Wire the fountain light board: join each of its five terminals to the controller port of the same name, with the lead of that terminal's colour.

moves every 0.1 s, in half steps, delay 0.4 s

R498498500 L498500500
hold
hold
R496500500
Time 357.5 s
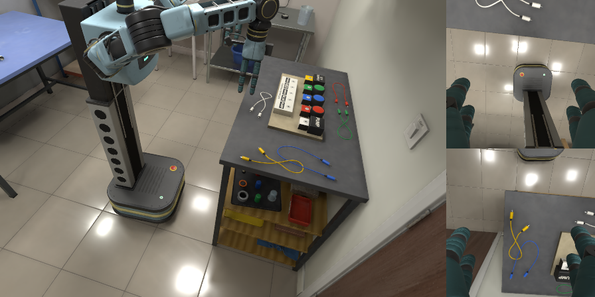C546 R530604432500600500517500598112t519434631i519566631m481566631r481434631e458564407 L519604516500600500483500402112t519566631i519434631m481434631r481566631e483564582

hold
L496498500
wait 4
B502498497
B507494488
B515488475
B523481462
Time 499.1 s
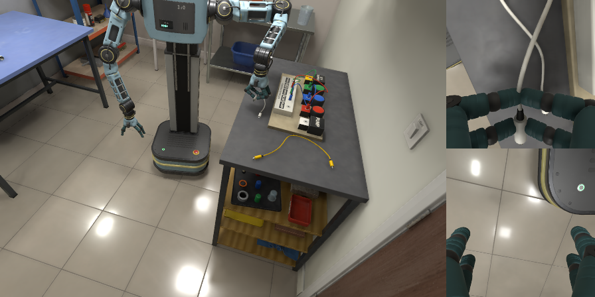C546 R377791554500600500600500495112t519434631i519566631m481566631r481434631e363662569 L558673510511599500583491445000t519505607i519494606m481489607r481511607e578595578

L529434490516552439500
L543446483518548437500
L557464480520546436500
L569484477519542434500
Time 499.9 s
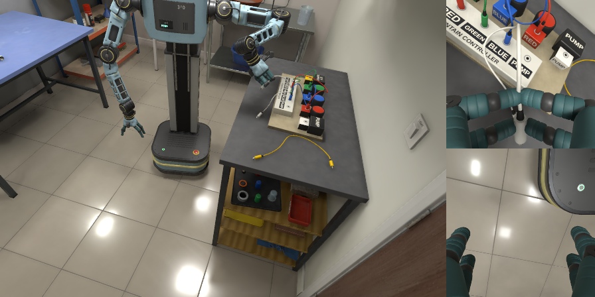C546 R377791554500600500600500495112t519434631i519566631m481566631r481434631e363662569 L569652505567573491521469407000t519505607i519494606m481489607r481511607e578603571

L589512490525520424500
L584526490521514428500
L574542493518508439500
L556552496513506455500
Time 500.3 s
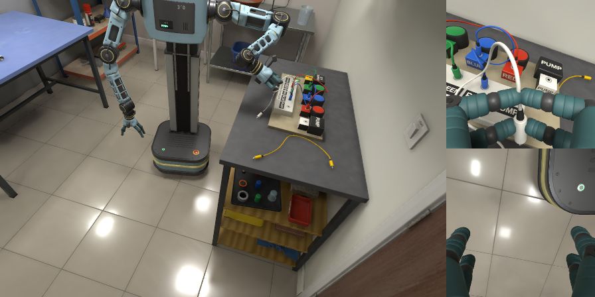C546 R377791554500600500600500495112t519434631i519566631m481566631r481434631e363662569 L583651502588544483492479403000t519505607i519494606m481489607r481511607e578606571

L536550497
L518538501503502488500
L506522502
hold
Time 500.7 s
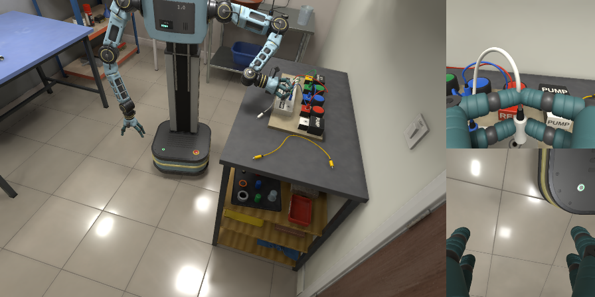C546 R377791554500600500600500495112t519434631i519566631m481566631r481434631e363662569 L597655500597510480481496402000t519505607i519494606m481489607r481511607e577612570

hold
hold
hold
L496508504e500496494
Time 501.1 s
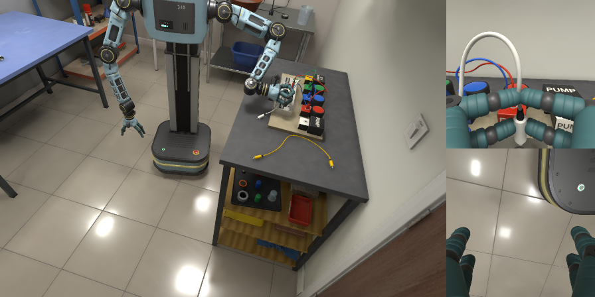C546 R377791554500600500600500495112t519434631i519566631m481566631r481434631e363662569 L601661500598503480480500402000t519505607i519494606m481489607r481511607e576618569

L494514506502500500500e497504492
L496518504
L498516504
L500512502
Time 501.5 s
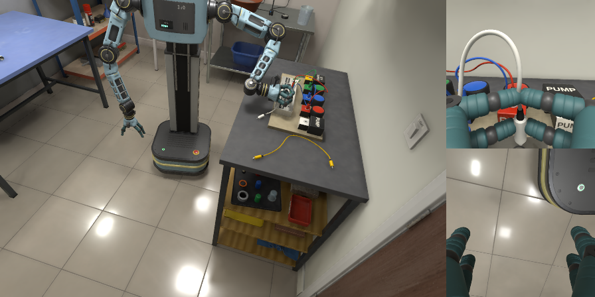C546 R377791554500600500600500495112t519434631i519566631m481566631r481434631e363662569 L601661500598503479479500402000t519505607i519494606m481489607r481511607e575618569

L500510502
L498508502
hold
hold
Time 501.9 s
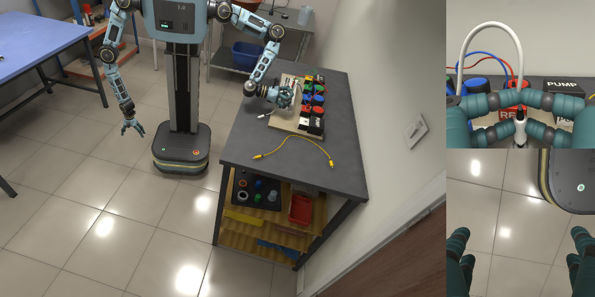C546 R377791554500600500600500495112t519434631i519566631m481566631r481434631e363662569 L600664500598503479479501402000t519505607i519494606m481489607r481511607e575619568

L500502502
hold
hold
hold
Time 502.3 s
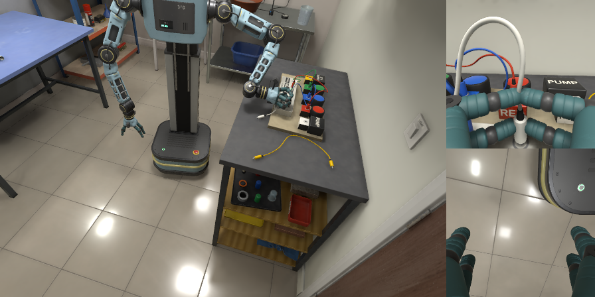C546 R377791554500600500600500495112t519434631i519566631m481566631r481434631e363662569 L600666500598503479479501402000t519505607i519494606m481489607r481511608e575620567

L498508502
L498516502
L498524502
L498526502
L500524502
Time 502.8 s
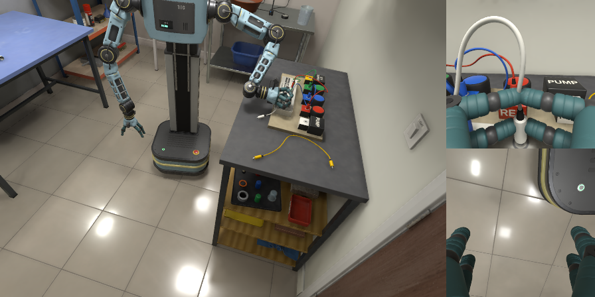C546 R377791554500600500600500495112t519434631i519566631m481566631r481434631e363662569 L600666500598503479479501402000t519505607i519494606m481489607r481511608e575620567

L500518502m500517485
hold
hold
L500508502t500492493i500513488m500515487r500484486
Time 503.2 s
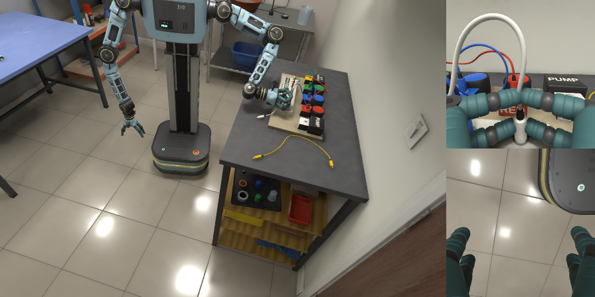C546 R377791554500600500600500495112t519434631i519566631m481566631r481434631e363662569 L600668500598503480480500402000t519505607i519494606m481489607r481511608e574622567

L498500502t500500498i500503496m500507494r500493494
L498500502500500500500t500510502i500491502m500496500r500504500
L496500502t500512503i500486503m500492502r500508501
L486498505t500514503i500485503m500491502r500508501
